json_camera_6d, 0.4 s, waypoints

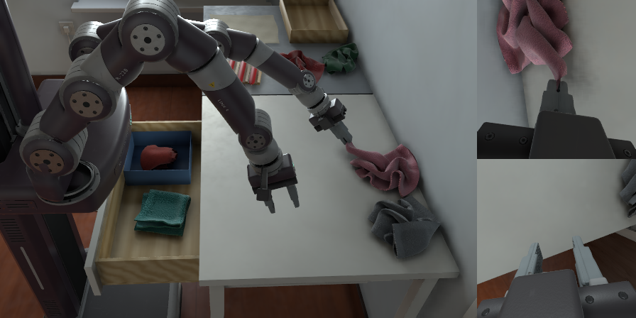R 101 98 992, 31 69 65, 95 -26 -18, 45. L 321 -61 1307, 65 68 34, -70 37 61, 3. Base. Camera 1015, 2 -74 -67
{"right": {"position": [0.101, 0.098, 0.992], "rotation": [-0.045, -0.674, 0.738, 0.949, -0.259, -0.178], "gripper": 0.045}, "left": {"position": [0.321, -0.061, 1.307], "rotation": [-0.290, 0.639, -0.712, -0.700, 0.366, 0.613], "gripper": 0.003}, "base": [0.000, 0.000, 0.000]}

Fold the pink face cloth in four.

{"right": {"position": [0.101, 0.098, 0.992], "rotation": [-0.045, -0.673, 0.738, 0.949, -0.261, -0.180], "gripper": 0.045}, "left": {"position": [0.296, -0.078, 1.302], "rotation": [-0.291, 0.636, -0.714, -0.705, 0.362, 0.610], "gripper": 0.005}, "base": [0.000, 0.000, 0.000]}
